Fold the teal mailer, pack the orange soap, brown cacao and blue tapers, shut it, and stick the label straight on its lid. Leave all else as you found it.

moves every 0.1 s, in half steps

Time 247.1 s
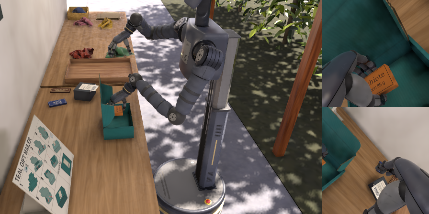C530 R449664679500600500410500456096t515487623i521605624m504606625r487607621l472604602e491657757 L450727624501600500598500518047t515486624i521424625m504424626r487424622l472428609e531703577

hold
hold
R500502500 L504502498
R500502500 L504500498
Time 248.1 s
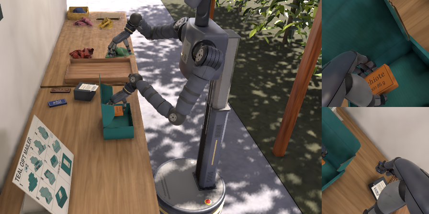C530 R449664679500600500410500456096t515487623i521605624m504606625r487607621l472604602e491657757 L450727624501600500598499518047t515486624i521424625m504424626r487424622l472428609e532703577

hold
hold
hold
hold
Ll501501500
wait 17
L499526503501498502500
L497552503
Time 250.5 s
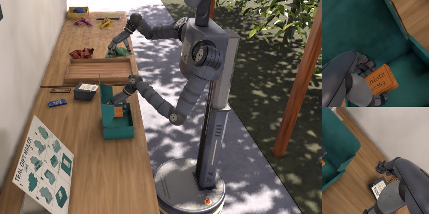C530 R449664679500600500410500456096t515487623i521605624m504606625r487607621l472604602e491657757 L450731625500600500598500519047t515486624i521424625m504424626r487424622l472428609e532703577

L499570503
L500576500
L502570499
L500556500
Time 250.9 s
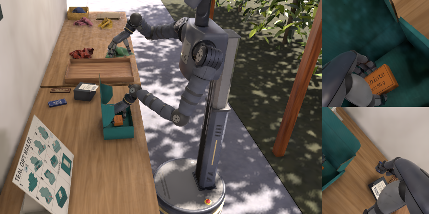C530 R449664679500600500410500456096t515487623i521605624m504606625r487607621l472604602e491657757 L449745625500600500598500519047t515486624i521424625m504424626r487424622l472428609e536705578

L500542500
L500528500
L500514500
hold
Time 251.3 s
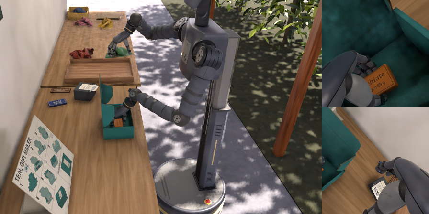C530 R449664679500600500410500456096t515487623i521605624m504606625r487607621l472604602e491657757 L449750625500600500598500519047t515486624i521424625m504424626r487424622l473428609e537706578

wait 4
R502500499 L500500500
hold
hold
hold
Rt500503501i500499501m500499500r500498500l500499500 Lt500477496
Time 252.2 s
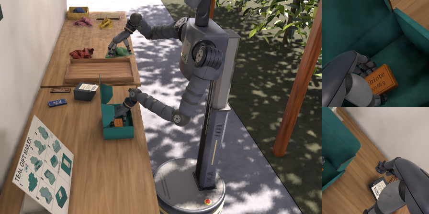C530 R449664679500600500410500456096t515487623i521605624m504606625r487607621l472604602e491657757 L449750625500600500598500519047t515486624i521424625m504424626r487424622l473428609e537706578

Rt500510501i500491501m500491500r500490500l500493504 Lt500489499i500506499m500503499r500502500
Rt500509501m500488500r500487500l500492504 Lt500501500i500499500m500499500r500499500l500499500
Rt500506500i500495500m500489500r500494500 Lt500501500i500498500m500498500r500498500l500498500
Rt500505500i500496500m500495500r500496500l501498501 Lt500502500i500497500m500497500r500497500l500496500
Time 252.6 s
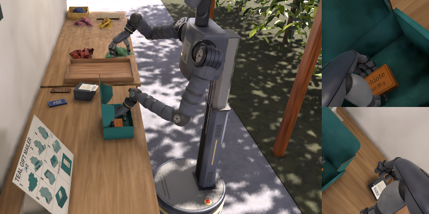C530 R449664679500600500410500456083t515497624i521597625m504594625r487596621l472596606e491657757 L449750625500600500598500519051t515488625i521422626m504422626r487422622l473427609e537706578

Rt500505501i500497500m499500500l500498501 Lt500503500i500496500m500496500r500496500l500496500
Rt500512501i500494501m500499500l500498501 Lt500508500i500491500m500491500r500491500l500487500
Rt500503500i500499500 Lt500507500i500491500m500491500r500490500l500485499
Rt500505500i500499500m500497500 Lt500504500
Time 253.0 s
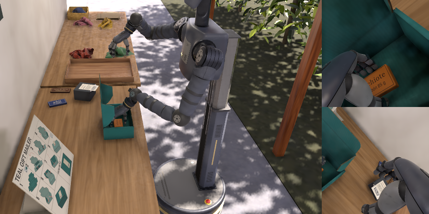C530 R449664679500600500410500456072t515506625i521592626m504593625r487594621l472595607e491657757 L449750625500600500598500519067t515495625i521413626m504413626r487413622l472412609e537706578

Rt500495499i500501499m500500499
Rm500501500
Ri500501500 L501478502t500499500e492496493
L500442500
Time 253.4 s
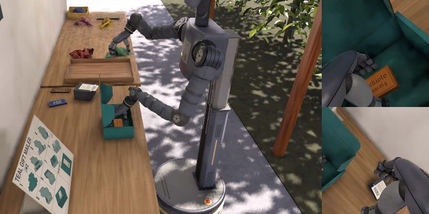C530 R449664679500600500410500456076t515502624i521593625m504593625r487594621l472594607e491657757 L449746625500600500598500519068t515495625i521412626m504412626r487411622l473410608e537705578

L503406497
Rt500499500 L506384495
L525380482
L552390464e497494469
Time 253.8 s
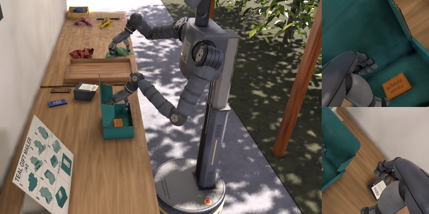C530 R449664679500600500410500456077t515501624i521593626m504593625r487594621l472594607e491657757 L452724623499600501598501519068t515495625i521412626m504412626r487411622l473410608e533704576

L560400442499502498500e493484435
L552404431499506498500e483474422
L538404419499510498500e483470429
L524404412499514498500e484468435
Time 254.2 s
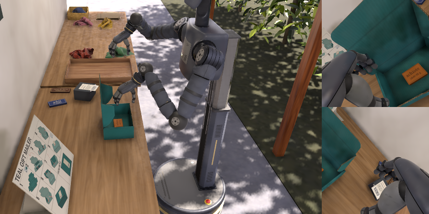C530 R449664679500600500410500456077t515501624i521593626m504593625r487594621l472594607e491657757 L463702609499600500599501515068t515495625i521412626m504412626r487411622l473410608e532700562

L519404410499516498500
L516404409499516498500e479456435
L516404409499516498500e478430407
L515404408499516498500e488402376
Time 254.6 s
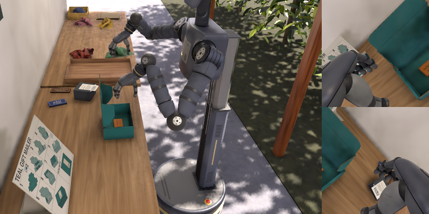C530 R449664679500600500410500456077t515501624i521593626m504593625r487594621l472594607e491657757 L467678587499600500600501501068t515495625i521412626m504412626r487411622l473410608e528689545

L515412412500516500500e507388379
L515422425502514499500e524392393
L511448451e522420431
L504478480502502499500
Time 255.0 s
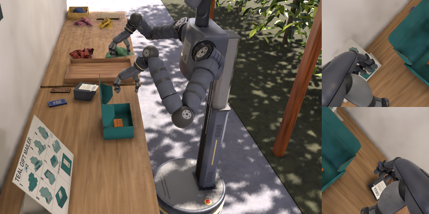C530 R449664679500600500410500456077t515501624i521593626m504593625r487594621l472594607e491657757 L470664573500600500600500493068t515495625i521412626m504412626r487411622l473410608e532668523

L499498498
hold
hold
hold
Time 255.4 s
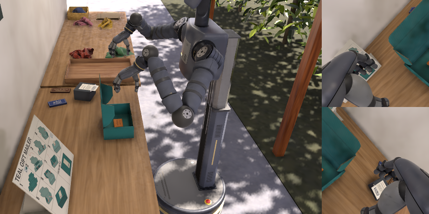C530 R449664679500600500410500456077t515501624i521593626m504593625r487594621l472594607e491657757 L469664573500600500600500493068t515495625i521412626m504412626r487411622l473410608e533667523

hold
L502502499
R500502500
hold
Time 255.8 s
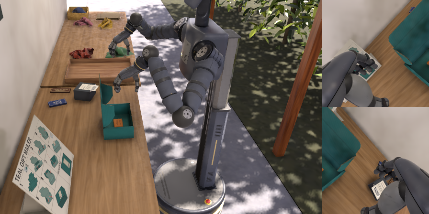C530 R449664679500600500410500456077t515501624i521593626m504593625r487594621l472594607e491657757 L470664573500600500600500493068t515495625i521412626m504412626r487411622l473410608e533667523

hold
hold
B500500503
B500500508
B500500514
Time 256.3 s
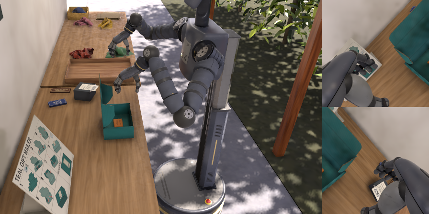C530 R449664677500600500411500455077t515501624i521593626m504593625r487594621l472594607e490657756 L471664572500600500600500495068t515495625i521412626m504412626r487411622l473410608e534667522

B500500520
R501502497 L501502497 B500500525
B500500530
B500500535
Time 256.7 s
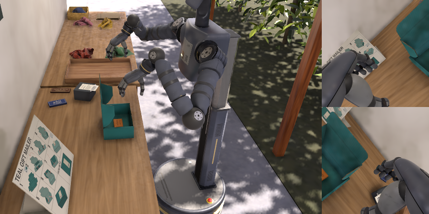C530 R447664667500600500415500448077t515501624i521593626m504593625r487594621l472594607e482657750 L477664564500600500600500503068t515495625i521412626m504412626r487411622l473410608e543667520

B500500540
L502504499 B500500545
B500500549
L501502497 B500500554
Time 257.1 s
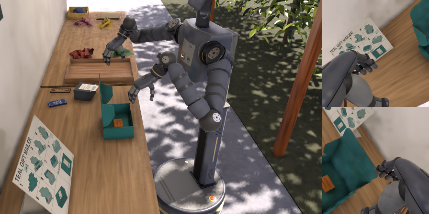C530 R445664649500600500423500436077t515501624i521593626m504593625r487594621l472594607e469657737 L490664552500600500599500517068t515495625i521412626m504412626r487411622l473410608e561667517

B500500558
R501502497 B500500562
B500500565
B500500569
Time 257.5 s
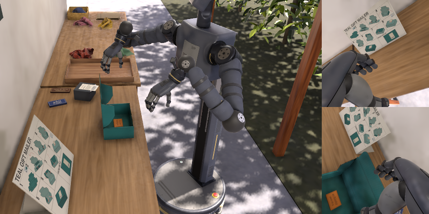C530 R447664625500600500436500423077t515501624i521593626m504593625r487594621l472594607e454657716 L510664538500600500594500535068t515495625i521412626m504412626r487411622l473410608e585667518

B500500572
L503502501 B500500575
B500500577
B500500579
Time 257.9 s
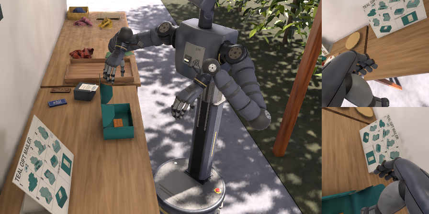C530 R454664601500600500453500412077t515501624i521593626m504593625r487594621l472594607e441657688 L533664528500600500585500553068t515495625i521412626m504412626r487411622l473410608e614667525

B500500581
B500500583
L502502499 B500500585
B500500585
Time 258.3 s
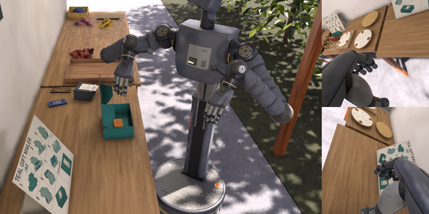C530 R469664573500600500477500403077t515501624i521593626m504593625r487594621l472594607e435657654 L564664522499600500569500573068t515495625i521412626m504412626r487411622l473410608e643667540

B500500586
B500500586
B500500586
B500500585
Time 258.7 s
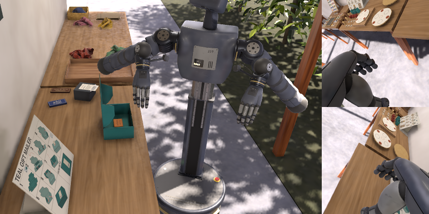C530 R495664547500600500506500400077t515501624i521593626m504593625r487594621l472594607e438657619 L600664526499600500545500590068t515495625i521412626m504412626r487411622l473410608e669667562

B500500585
B500500583
B500500581
B500500579
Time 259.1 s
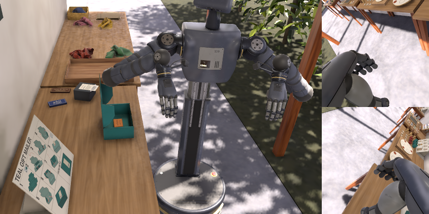C530 R522664531500600500531500405077t515501624i521593626m504593625r487594621l472594607e449657587 L630664537499600500521500598068t515495625i521412626m504412626r487411622l473410608e687667590

B500500578
B500500575
B500500572
L498502501 B500500568
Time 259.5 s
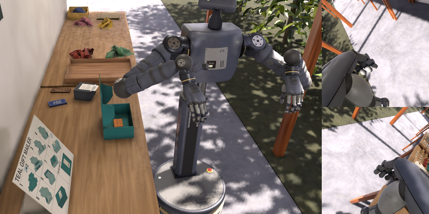C530 R549664523500600500551500414077t515501624i521593626m504593625r487594621l472594607e466657561 L653664553499600500498500600068t515495625i521412626m504412626r487411622l473410608e697667618

B500500565
B500500561
B500500557
R498502501 B500500553
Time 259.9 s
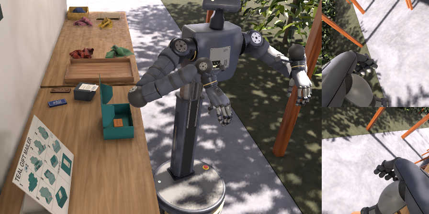C530 R572664522500600500566500425077t515501624i521593626m504593625r487594621l472594607e484657543 L668664570500600500480500598068t515495625i521412626m504412626r487411622l473410608e700667642

B500500549
B500500544
L499502498 B500500539
B500500534
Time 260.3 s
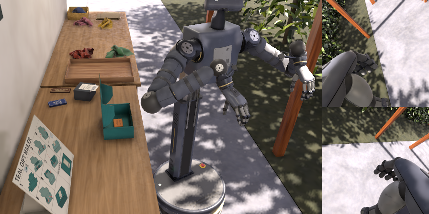C530 R588664523500600500575500434077t515501624i521593626m504593625r487594621l472594607e499657532 L678664583500600500467500595068t515495625i521412626m504412626r487411622l473410608e699667660

R497502499 B500500529
B500500524
B500500519
B500500513
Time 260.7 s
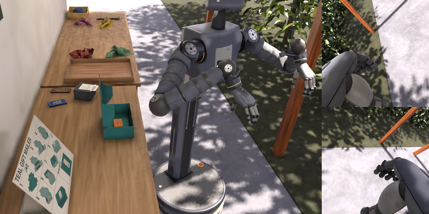C530 R597664525500600500580500440077t515501624i521593626m504593625r487594621l472594607e508657527 L682664591500600500461500592068t515495625i521412626m504412626r487411622l473410608e698667670

L497502499 B500500507
B499500502
R497502499 B492500500
B479500500
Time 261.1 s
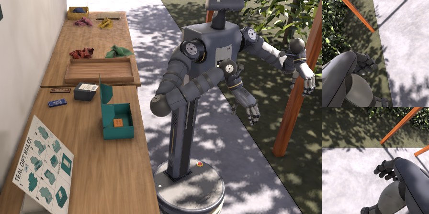C530 R597665526500600501580501440077t515501624i521593626m504593625r487594621l472594607e508657527 L681665592499600500460500592068t515495625i521412626m504412626r487411622l473410608e697667672

B466500500
L492496512499500498500 B455500499
L493496510 B446500499
B441500500
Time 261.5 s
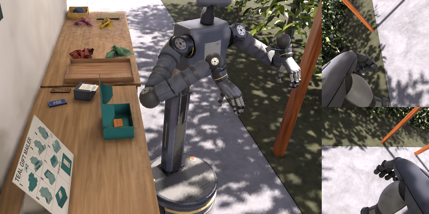C530 R583664543500600500580500440077t515501624i521593626m504593625r487594621l472594607e497657542 L668664610500600500460500592068t515495625i521412626m504412626r487411622l473410608e685667686

B438500500
B438500500
B441500500
B447500500
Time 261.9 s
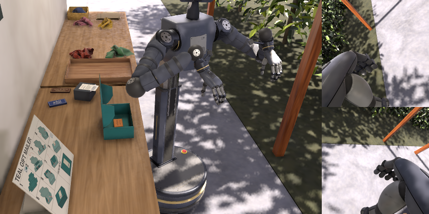C530 R566664564500600500580500440077t515501624i521593626m504593625r487594621l472594607e480657563 L651664631500600500460500592068t515495625i521412626m504412626r487411622l473410608e669667707

B455500500
B465500500
B478500500
B491500499
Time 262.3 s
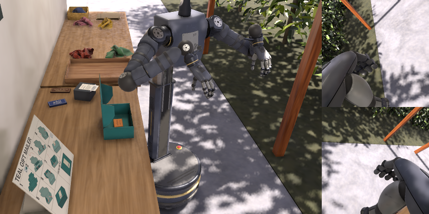C530 R558663575500600500580500440077t515501624i521593626m504593625r487594621l472594607e471657575 L642664641500600499460501592068t515495625i521412626m504412626r487411622l473410608e659667720

B499500495
B501500488
B501500479
B500500471
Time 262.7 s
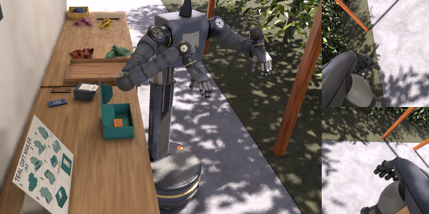C530 R554664572500600500577500437077t515501624i521593626m504593625r487594621l472594607e466657577 L641664635500600500465500594068t515495625i521412626m504412626r487411622l473410608e660667716

B500500463
R496502502 L496500500 B500500455
B500500448
R499504498500502500500 L500504496 B500500442
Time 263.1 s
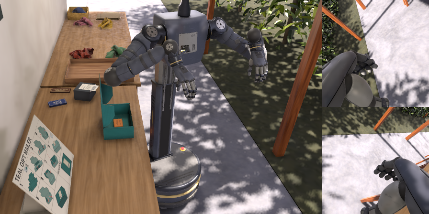C530 R535664571500600500567500426077t515501624i521593626m504593625r487594621l472594607e451657587 L631664620500600500478500598068t515495625i521412626m504412626r487411622l473410608e661667698

R497502499 B500500437
B500500432
B500500427
B500500423
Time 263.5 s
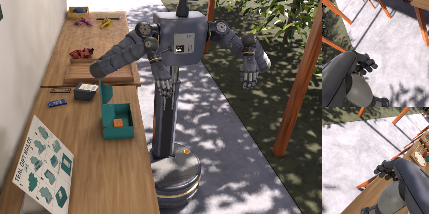C530 R512664572500600500552500415077t515501624i521593626m504593625r487594621l472594607e430657606 L615664603500600500496500600068t515495625i521412626m504412626r487411622l473410608e659667671

B500500421
B500500419
B500500418
B500500418
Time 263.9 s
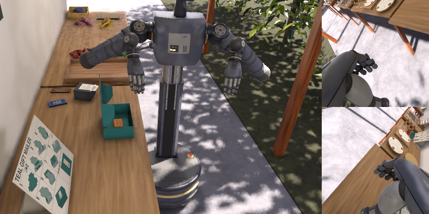C530 R482664581500600500530500405077t515501624i521593626m504593625r487594621l472594607e411657633 L590664586500600500521500598068t515495625i521412626m504412626r487411622l473410608e649667641

B500500419
B500500421
B500500424
B500500427
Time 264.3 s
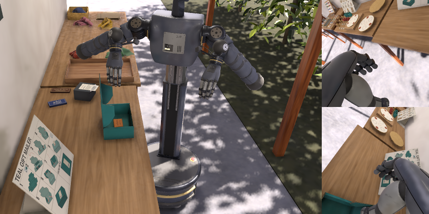C530 R453664598500600500503500400077t515501624i521593626m504593625r487594621l472594607e400657664 L558664574500600500546500589068t515495625i521412626m504412626r487411622l473410608e632667615

B500500432
B500500437
B500500443
B500500449
